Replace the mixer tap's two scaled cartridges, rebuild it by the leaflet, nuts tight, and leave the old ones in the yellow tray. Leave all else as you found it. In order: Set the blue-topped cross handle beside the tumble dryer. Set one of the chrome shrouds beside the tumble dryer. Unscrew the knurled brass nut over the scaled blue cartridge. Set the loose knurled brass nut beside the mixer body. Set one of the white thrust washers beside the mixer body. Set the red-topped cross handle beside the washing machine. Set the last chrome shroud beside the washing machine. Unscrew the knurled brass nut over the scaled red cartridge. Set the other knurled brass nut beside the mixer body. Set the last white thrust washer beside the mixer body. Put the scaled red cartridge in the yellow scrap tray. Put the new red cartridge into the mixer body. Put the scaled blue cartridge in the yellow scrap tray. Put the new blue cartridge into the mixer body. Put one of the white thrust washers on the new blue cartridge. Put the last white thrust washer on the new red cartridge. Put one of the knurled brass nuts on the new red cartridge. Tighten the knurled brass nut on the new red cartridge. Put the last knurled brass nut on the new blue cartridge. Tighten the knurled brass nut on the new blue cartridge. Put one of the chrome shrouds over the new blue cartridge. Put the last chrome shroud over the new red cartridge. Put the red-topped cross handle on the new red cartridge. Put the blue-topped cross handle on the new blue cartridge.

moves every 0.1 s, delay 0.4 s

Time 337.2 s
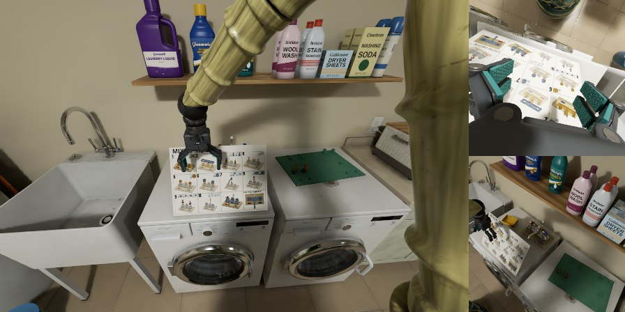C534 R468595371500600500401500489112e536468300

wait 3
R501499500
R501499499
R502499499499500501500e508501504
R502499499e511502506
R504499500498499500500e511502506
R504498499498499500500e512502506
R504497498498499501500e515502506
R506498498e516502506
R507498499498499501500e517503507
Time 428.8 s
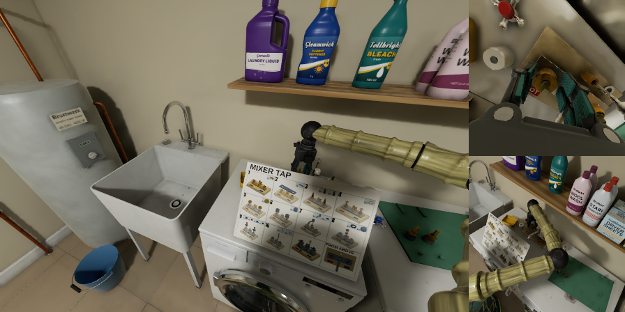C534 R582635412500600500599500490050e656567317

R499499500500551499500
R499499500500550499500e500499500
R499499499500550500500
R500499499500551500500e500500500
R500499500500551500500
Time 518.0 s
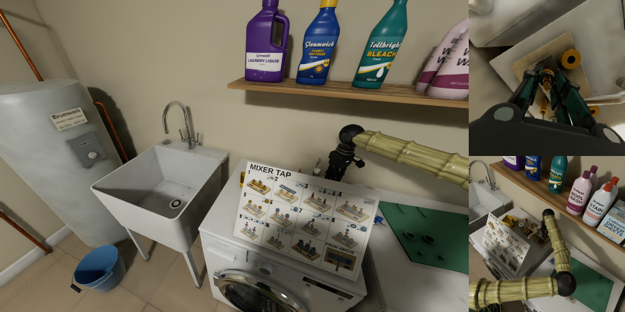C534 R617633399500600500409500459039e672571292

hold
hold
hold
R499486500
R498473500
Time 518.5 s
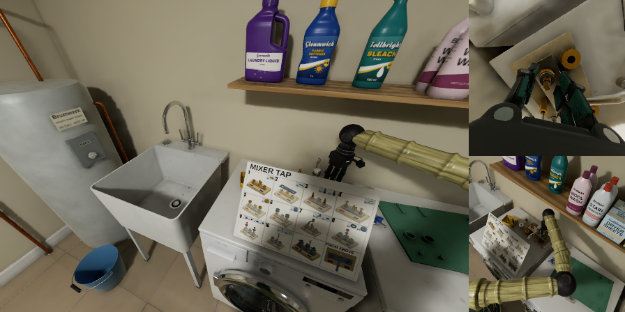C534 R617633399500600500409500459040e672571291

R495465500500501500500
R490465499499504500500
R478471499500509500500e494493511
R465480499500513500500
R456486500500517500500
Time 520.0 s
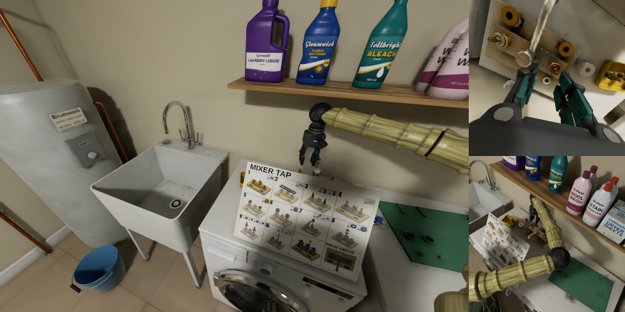C534 R587617415501600499402501520040e657560315

R500528503501501500500
R501515500
hold
hold
hold
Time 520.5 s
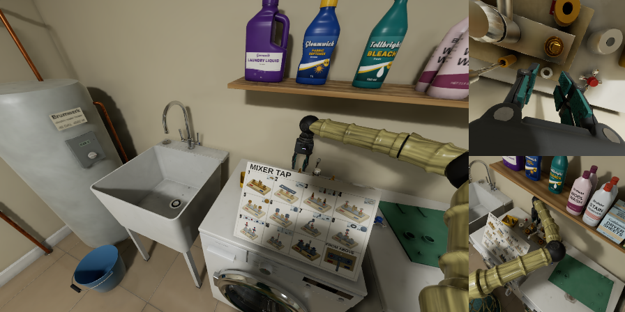C534 R585636427500600499407501535040e649565325

R499505500
R499511500
R500514500
R500513500
R499510500
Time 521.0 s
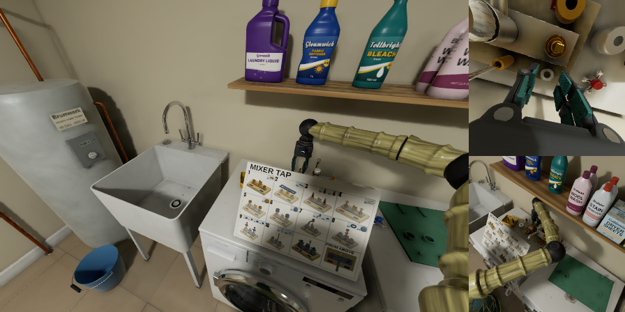C534 R586638427500600500407500536040e649566325

R499506500e500506501
hold
hold
hold
R500501499500500500477
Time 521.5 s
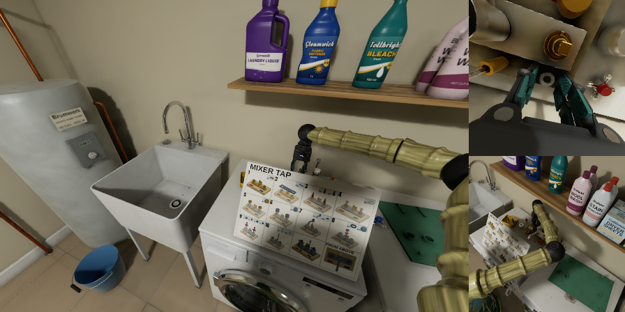C534 R586645427500600500406500535040e649567326

hold
hold
hold
hold
hold
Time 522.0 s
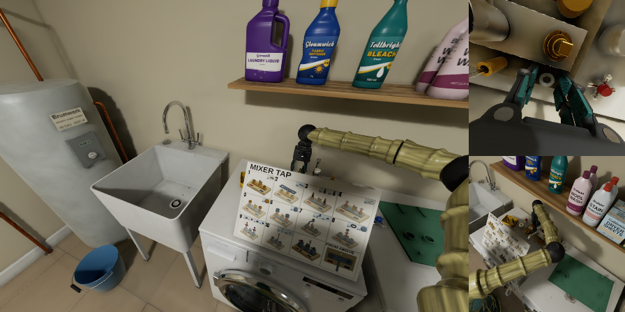C534 R586645427500600500406500535036e649569326

hold
R500501500500500500490
hold
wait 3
R500486500
R500471499
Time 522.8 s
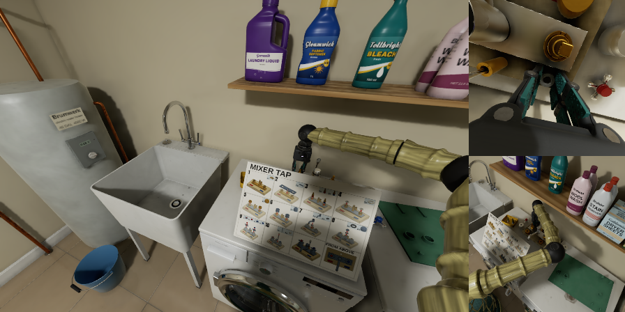C534 R586645427500600500406500535025e649569326

R498457497500497500500e502485495
R496453493500490499500e503487494
R494459486500477499500e505489492
R493471478499465500500e509494488
R493482474499459500500e511497486
R493489474499460500500e511499486
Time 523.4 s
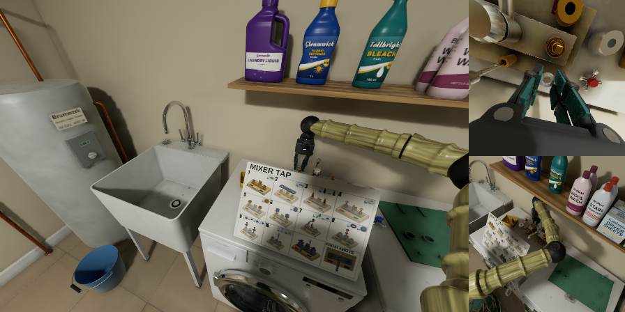C534 R585629426500600501404500529025e650563324

R494501481499471500500e507503492
R496511489499483500500
R498510496499492500500
hold
R499499499
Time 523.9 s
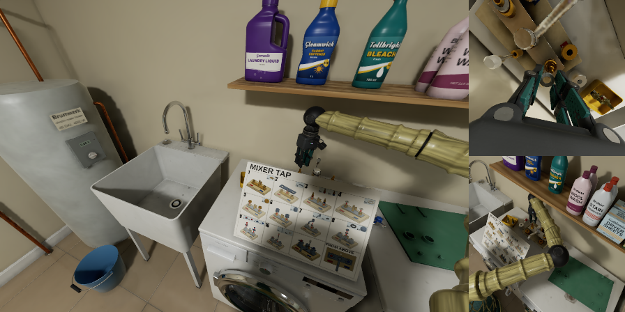C534 R582620414500600501405500469025e654561318

hold
R499500500
R499502500
R499504500
R499505500501500500500
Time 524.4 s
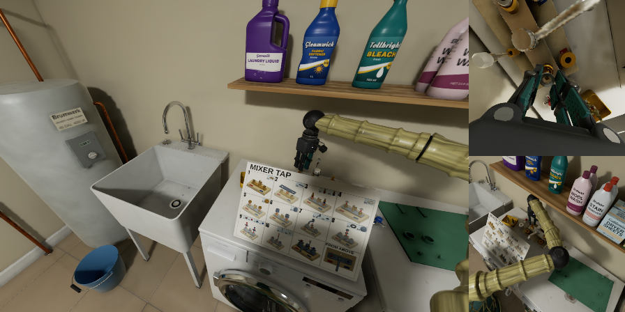C534 R582623412500600500409500459025e656563317

R500505500
R500505499
R499505499
R499505499
R499504500
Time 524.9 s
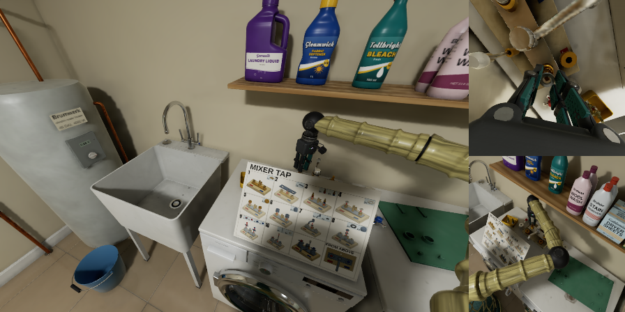C534 R582625413500600500409500459025e656563317

R499504500
R499505500
R499505499
R500505499
R500505499
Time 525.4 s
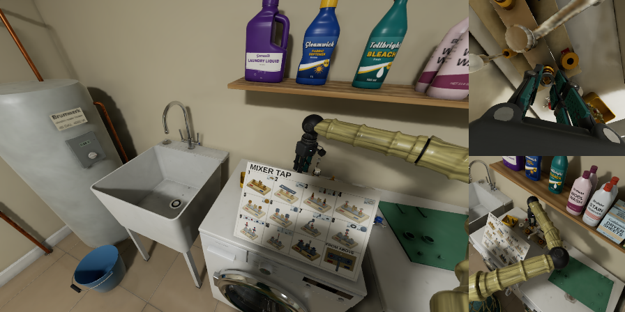C534 R582628413500600501409500459025e656564317

R499505500
R499506500
R500505500
R500505499
R499504499
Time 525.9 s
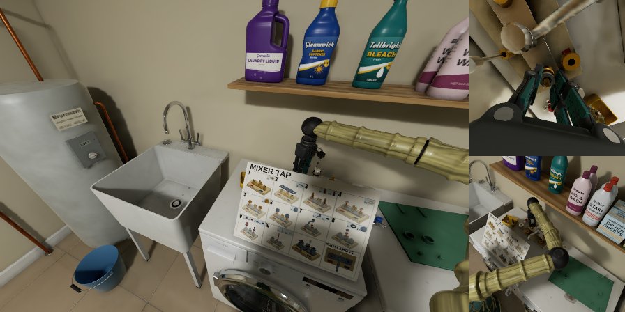C534 R582631413500600501409500459025e656565317

R499503500
hold
hold
R500501500500500500515
R500500500
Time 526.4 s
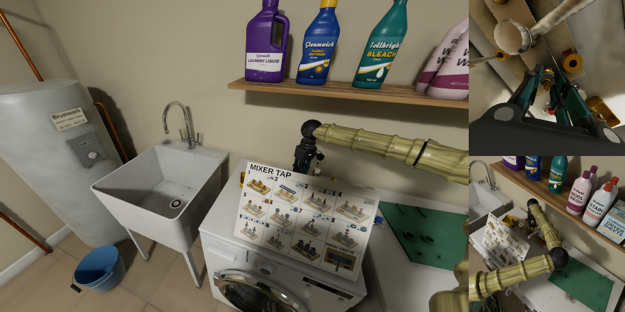C534 R582633413500600501409500459025e656565318

hold
R499498499
R499498499
hold
hold
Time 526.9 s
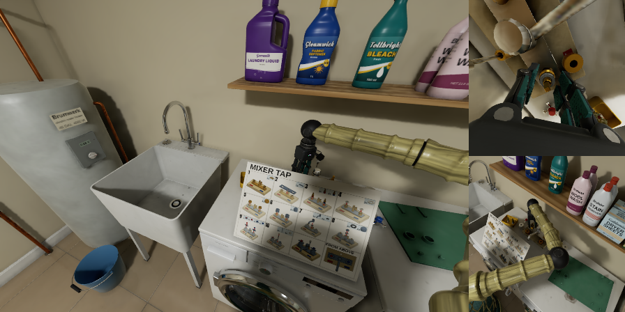C534 R582634413500600500409500459040e656565317

hold
R499487500e500500500
R499475500
R498469498500503500500
R497471495499507500505
R494482490499517500500
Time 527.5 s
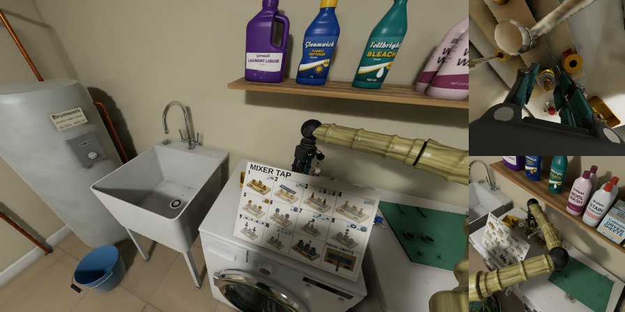C534 R582633412500600500409500459040e656565317

R492496484500527500510e504499494
R490507480500535500500e506504493
R489514478500538500503e506505493
R489523481500534500500e505507495
R491531484500527500500
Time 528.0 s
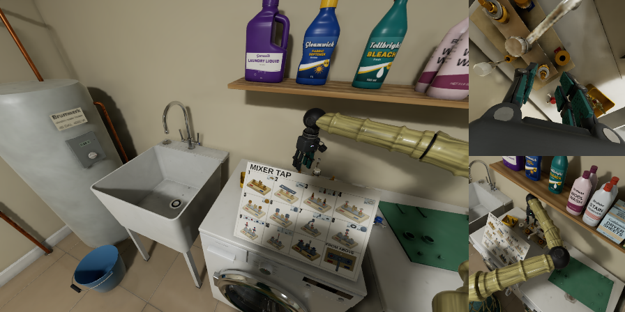C534 R580620409500600500403500477048e656561316

R496531491500515500500
R499526497
R499513500
R499504499
hold
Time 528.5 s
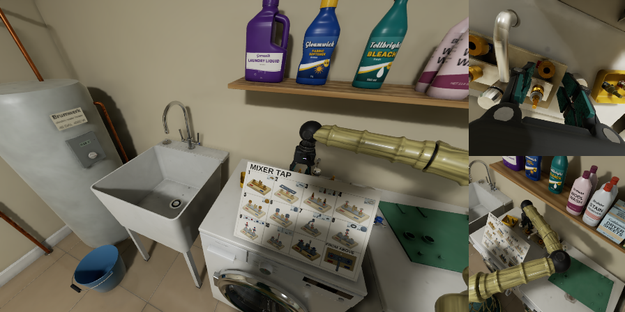C534 R575632400500600500406500534053e659564313

hold
R500505500
R501510500
R501513500
R500513500e500506501
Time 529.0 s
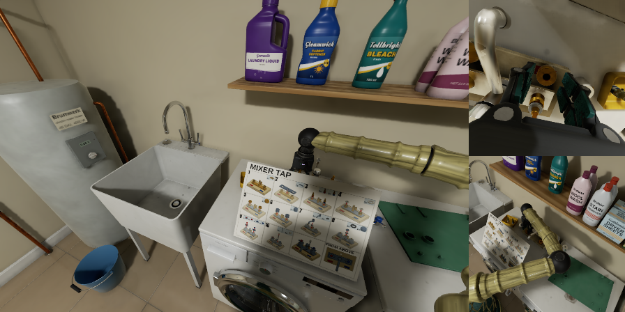C534 R575637399500600500407500536053e659566313

R499510500e500506501
R499506500
hold
hold
R499500500499500500477
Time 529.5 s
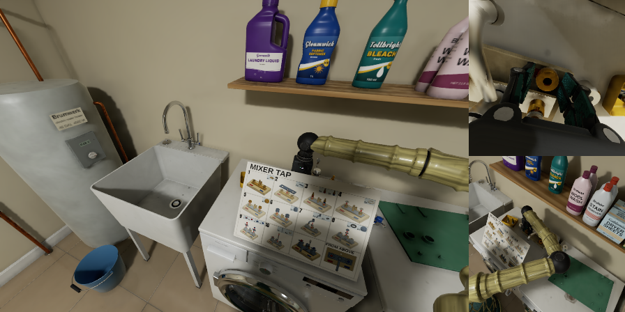C534 R576643399500600500407500536053e659567314

hold
R500500500500500500500
hold
hold
hold
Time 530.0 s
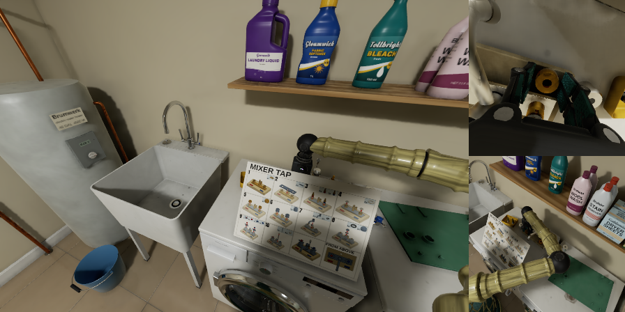C534 R576644400500600500407500536045e659568314

R499484500
R499469500500499500500
R500460500500494500500e501491497
R500461501500486500500
R501470504500473500500
R502480506500461500500
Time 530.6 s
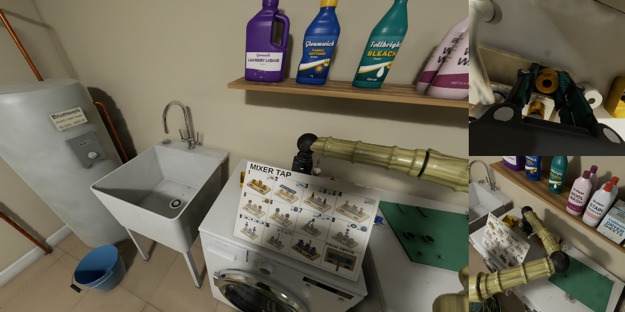C534 R576642399500600500407500536039e659567314

R503488507500455500500e498498502
R503490507500453500500e498502503
R503493507500453500500e498502503
R502493507500453500500e498500503
R502494506500453500500e498500503
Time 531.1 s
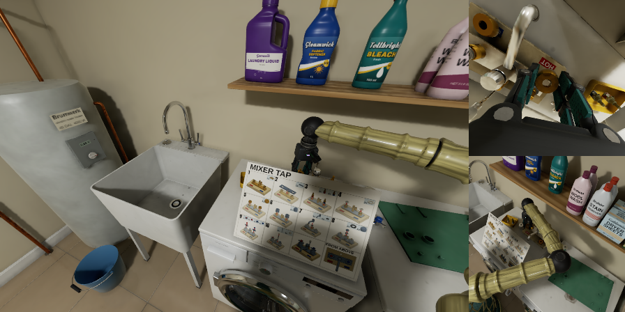C534 R576625401500600500400500498039e659562313

R502495506501453500500e498501503
R502496507501453500500e498501503
R503496507500453499500e498501503
R503496506500453499500e498501503
R502496506500453500500e498502503
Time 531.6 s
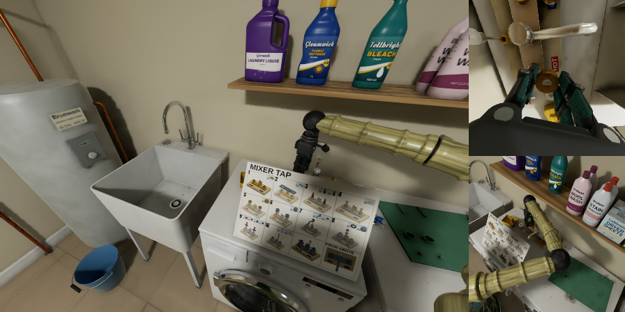C534 R578621405499600500438499421039e658563314

R502496507500453500500
R502498507500453500500
R503499506500453500500e499502502
R503501506501455500500e500504501
R502507505500464500500e500505501
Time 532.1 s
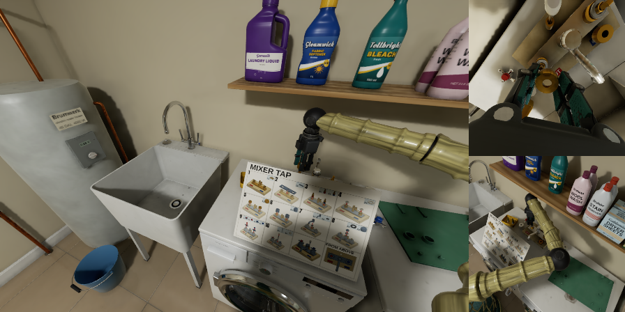C534 R580619409500600500522500402039e657564316

R501510503500474500500
R500507502500486500500
hold
R499499499
R499499499500500500500
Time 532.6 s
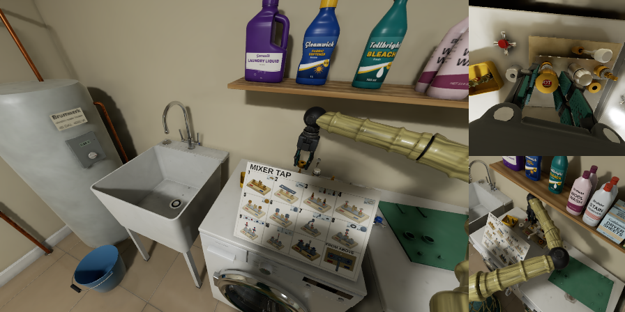C534 R582620412500600500586500449039e656565317

hold
R499502499
R499504499
R499505499
R499504500
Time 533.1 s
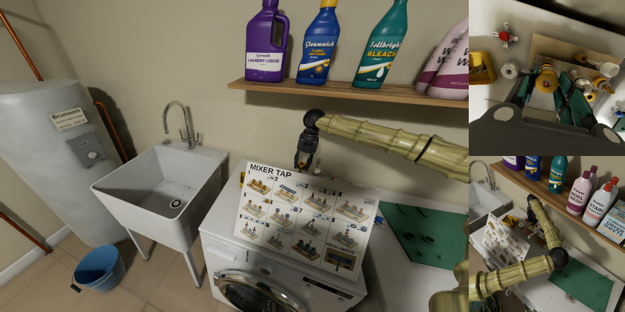C534 R582622413500600500592500460039e656565317

R500504500
R500505500
R499505499
R499504499
R499504500
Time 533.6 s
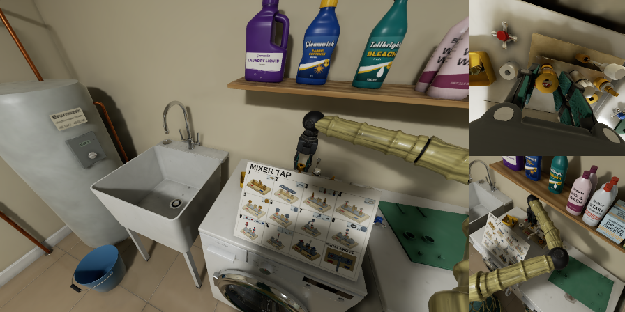C534 R582624413500600500592500460039e656566317

R499504500
R499504500
R500504499
R500504499
R499504500
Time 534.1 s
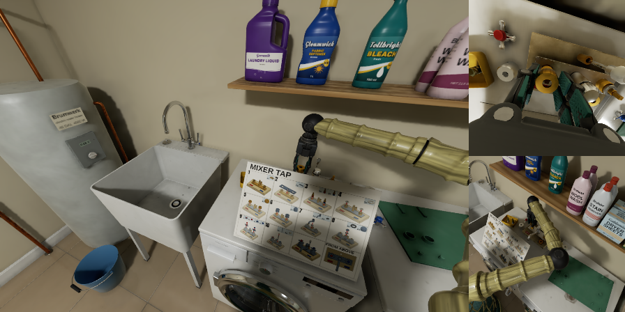C534 R582627413500600500592500460039e656566318

R499505500
R499505500
R499504499
R499504499e500505501
R500504500
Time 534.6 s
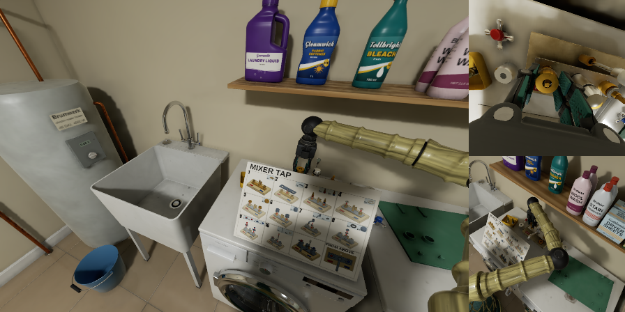C534 R582630413500600500592500460039e656567318

R500505500
R499504500
R499505499
hold
hold
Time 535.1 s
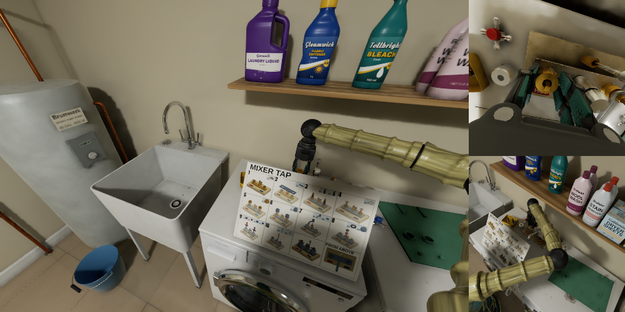C534 R582633413500600500592500460039e656569318

hold
R499502500500521500500
R499501500500542500500e500500500
R500501500500550500500
R500501500500551500500e500500500
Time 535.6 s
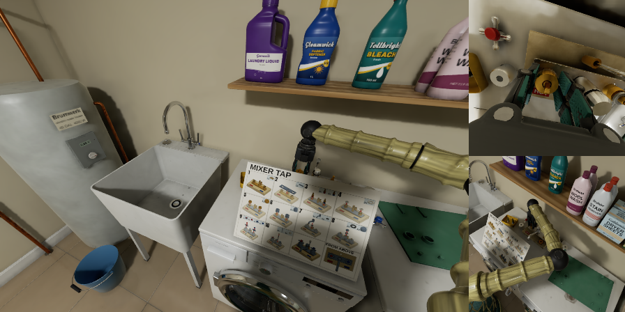C534 R582634413500600500592500460038e656569318

R500501500500551500500
R499501500500551500500e500500500
R499501500500552500500
R499501500500551500500
R499501500500551500500e500500500
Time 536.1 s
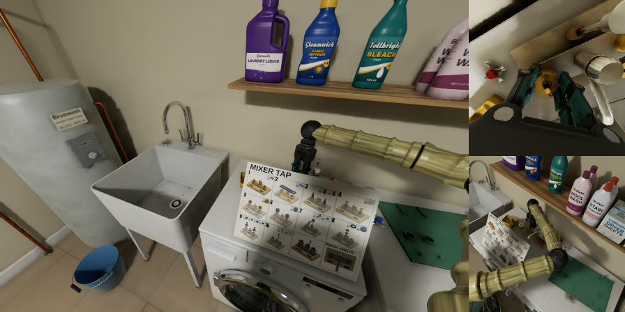C534 R582634413500600500538500407038e656569318

R500501500500551500500
R500501500500551500500e500500500
R499501500500551500500
R499501500500551500500e499499501
R499501500500551500500
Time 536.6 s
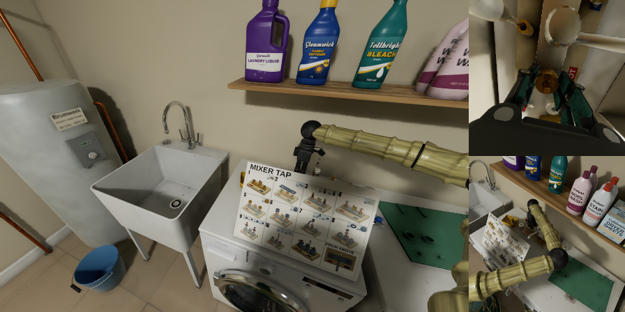C534 R582634413499600500446500416038e656567318

R500501500500551500500e500500500
R500501500500550500500
R500501500500550500500e499499501
R499501500500551500500
R499501500500551500500e499499501
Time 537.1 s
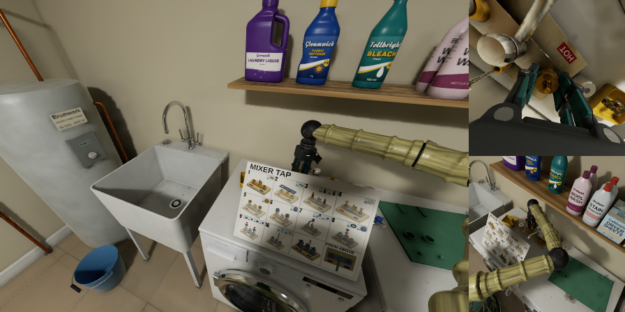C534 R582634413499600500400499495038e656566318

R499501500499551500500
R500501500500550500500e500499500
R500501500500550500500
R500501500500551500500e500500500
R499501500500551500500
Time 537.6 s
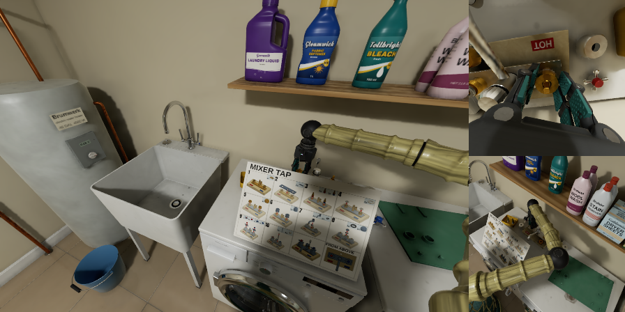C534 R582634413500600500438499578038e656565318

R499502500499549500511e499499501
R499501500499533500500
R499501500500514500500
hold
R500499499500499500500
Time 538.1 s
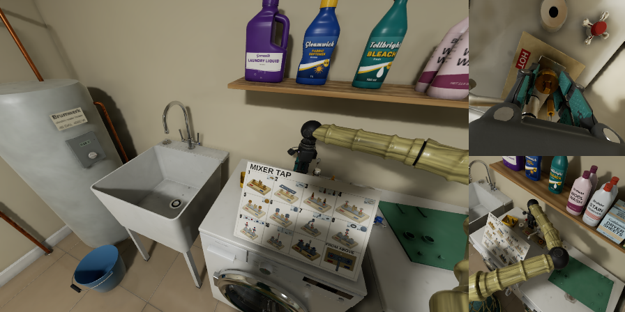C534 R582634413500600500527500596038e655564318

R499499499500483500500
R499499500500463500500e500504501
R499499500500451500500
R500500500500449500500
R499499500500449500500e501502499
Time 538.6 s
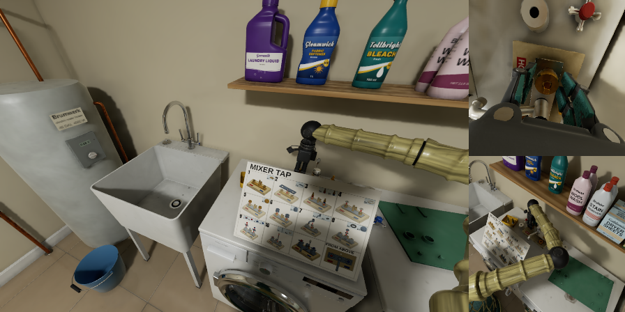C534 R582635413499600500544500590050e655564318

R499499499500449500500
R500500499500450500500e501502499
R500499500500450500500
R499500500500449500500e500505501
R499499500500449500500
